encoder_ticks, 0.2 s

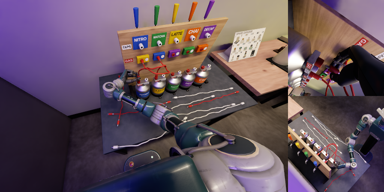R joints 38 2 -51 77 -53 -103 -4, 600 -116 235, 1 -99 -16, 100 1 -3, 12, tips 14 32 125, 24 59 126, 7 59 125, -10 43 56, -22 42 51. Torso joints 730. Base. Head -16 56. Camera 122 -21 719, 53 -16 -83, -28 -96 0
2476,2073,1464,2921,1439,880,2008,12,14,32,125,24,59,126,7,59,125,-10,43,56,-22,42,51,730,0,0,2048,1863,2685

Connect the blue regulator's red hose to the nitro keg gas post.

2476,2072,1450,2901,1426,880,2007,0,15,52,118,22,48,122,6,51,121,-10,43,56,-22,42,51,730,0,0,2048,1864,2685
